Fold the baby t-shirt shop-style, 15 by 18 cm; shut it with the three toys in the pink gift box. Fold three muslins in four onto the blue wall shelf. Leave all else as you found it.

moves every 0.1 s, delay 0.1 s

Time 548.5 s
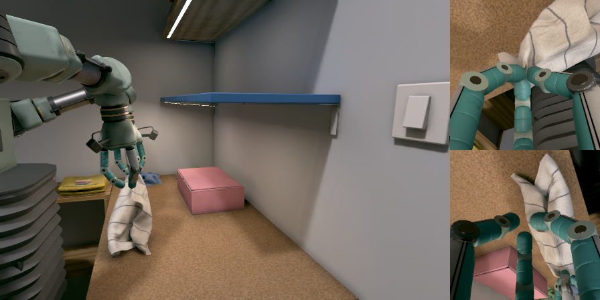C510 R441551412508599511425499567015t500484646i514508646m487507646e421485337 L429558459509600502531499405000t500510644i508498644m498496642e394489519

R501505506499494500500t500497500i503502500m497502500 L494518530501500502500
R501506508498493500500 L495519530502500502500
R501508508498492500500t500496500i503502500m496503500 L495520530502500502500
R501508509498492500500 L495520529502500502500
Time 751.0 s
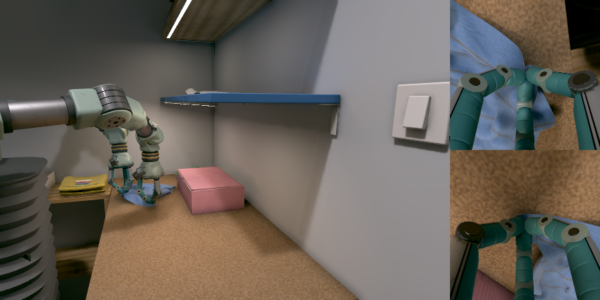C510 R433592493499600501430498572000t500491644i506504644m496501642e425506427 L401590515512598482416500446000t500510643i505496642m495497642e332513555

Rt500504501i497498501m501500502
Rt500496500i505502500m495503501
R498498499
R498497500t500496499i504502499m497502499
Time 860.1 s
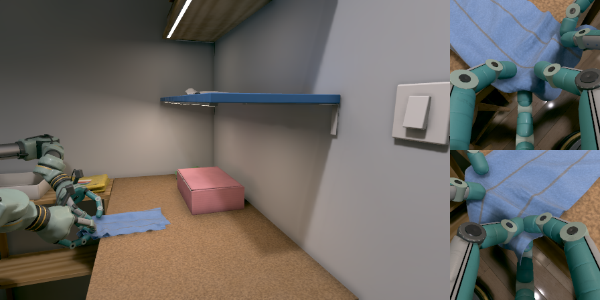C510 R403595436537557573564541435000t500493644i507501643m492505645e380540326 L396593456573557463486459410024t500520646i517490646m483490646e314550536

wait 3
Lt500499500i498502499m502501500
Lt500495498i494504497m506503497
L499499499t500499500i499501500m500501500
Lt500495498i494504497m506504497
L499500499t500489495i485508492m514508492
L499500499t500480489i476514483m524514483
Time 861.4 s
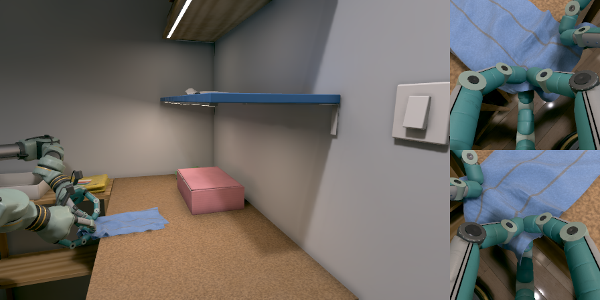C510 R403595436537557573564541435000t500493644i507501643m492505645e380540326 L396594456573557463486459410001t500509642i507498641m492497642e314551536

L498501501i480509486m520511486
L498500501t500486492
L498499501
Lm521511485
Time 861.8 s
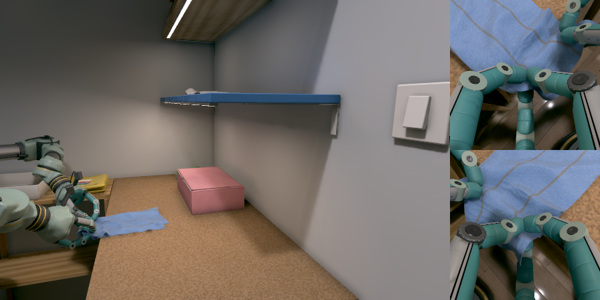C510 R403595436537557573564541435000t500493644i507501643m492505645e380540326 L395595456573557463486459410001t500509643i507498642m492496642e313552536

hold
Lt500485491
Li479510485
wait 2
L501498501
L503498502
L505497503
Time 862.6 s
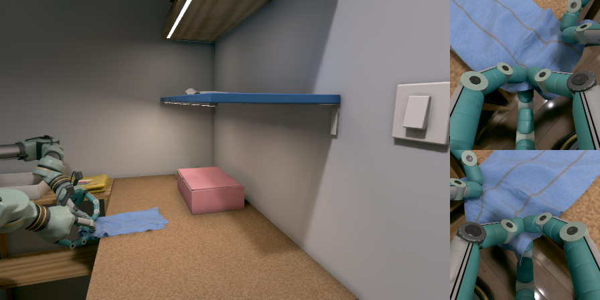C510 R403595436537557573564541435000t500493644i507501643m492505645e380540326 L396595457573557463486459410001t500509643i507498642m492496643e313552536

L507497504
L508497505e502494499
L509497505
L509497506
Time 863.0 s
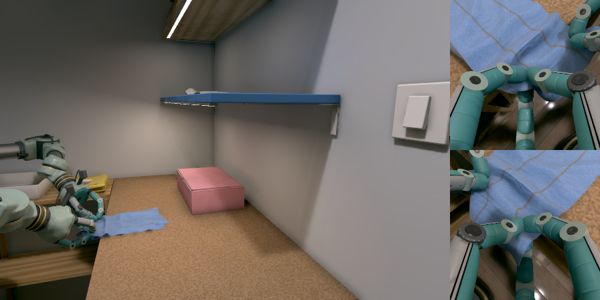C510 R403595436537557573564541435000t500493644i507501643m492505645e380540326 L399594458573557463486459410001t500509643i507498642m492496643e314550536

L508498505
L506498505
L505498504
hold
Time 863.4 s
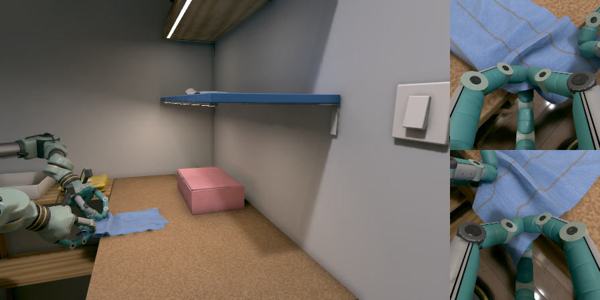C510 R403595436537557573564541435000t500492644i507501643m492504645e380540326 L402594460573557462486459410001t500509643i507499642m492497643e314549536

Lm522511484
Rt500517489
hold
Lt500484490
R500499498 L500498501
R501499499 L503496502
R502498499 L505494502
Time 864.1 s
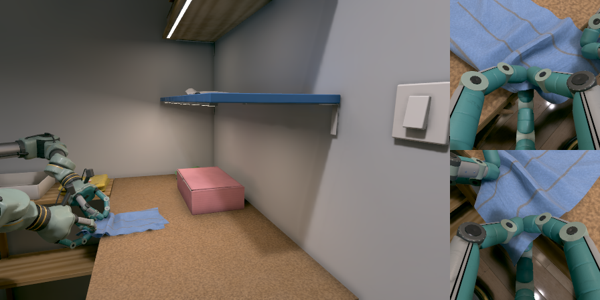C510 R403595437537557573564541435000t500492644i507500643m492504645e380540326 L403594460573557462486459410001t500509643i507499643m492497643e315549536

R503498500 L505494502
R503497500 L505494502
R503498500 L505494502
R502498500499500500500 L504495502
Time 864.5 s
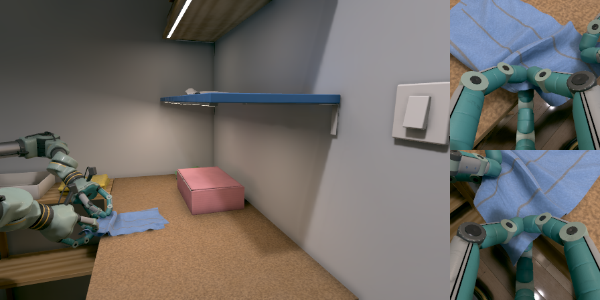C510 R405594437537557573564541435000t500492644i507500643m492504645e380540327 L405592460573557462486459410001t500509643i507499643m492497643e316547535

hold
hold
L500498501
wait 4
L500497500
L500496500t500485491i480509486m520510485
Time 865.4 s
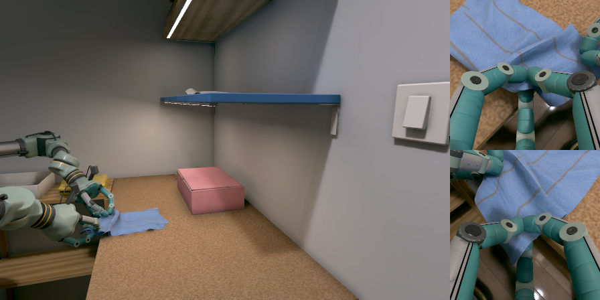C510 R405594437537558573564541435000t500492644i507500643m492504645e381539327 L406591461573557462486459410001t500509643i507499643m492497643e316547534

L501495500t500487493i482507488m518509488
L501495500t500488493i484507489m517508489
L501495500t500492496i489504493m512506493
L501495500t500502501i500496501m500499500
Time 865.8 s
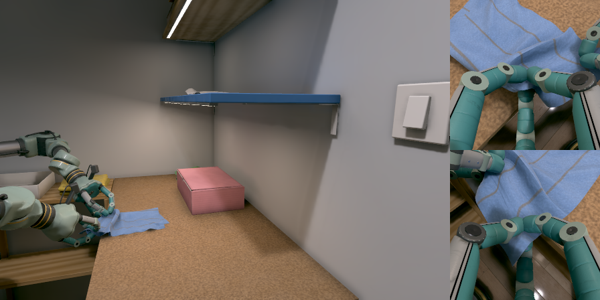C510 R405594437537558573564541435000t500492644i507501643m492504645e381539327 L407590460573557463486459410001t500509644i507499643m492497643e317546534

L501495500t500509503i508491504m493494503
L501495500t500510503i510490504m491493503
L500495500t500511502i513490504m489493503
L500496499t500505501i507496502m494497502
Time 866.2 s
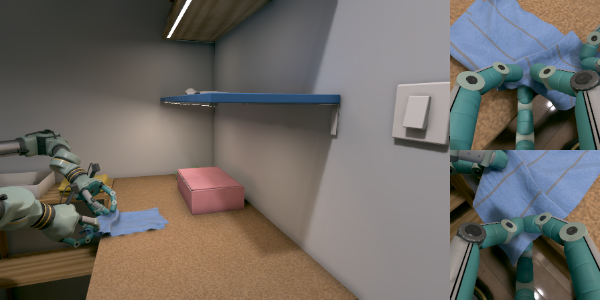C510 R405594437537558573564541435000t500493644i507501643m492505645e380539327 L407589460573557463486459410015t500517646i512493645m487492645e317545534

L500497500t500504500i505498500m496498500
L499497501t500503500i503499500m497498500
L497497507
L494497513t500502500i502499500
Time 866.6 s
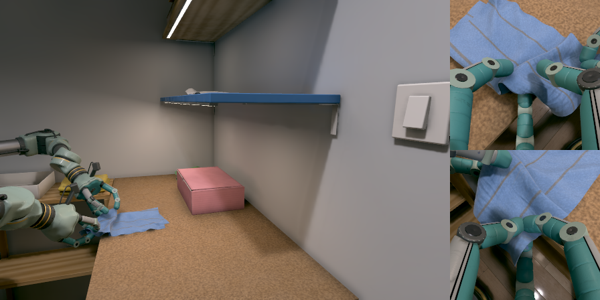C510 R405594437537558573564541435000t500493644i507501643m492505645e380539327 L408588461573557463486459410030t500523647i520489647m480489647e317545534

L493498516m499499500
L492498516t500502500i502499500m498499500
L490498511t500502500
L489499505t500503500i503498500m497498500
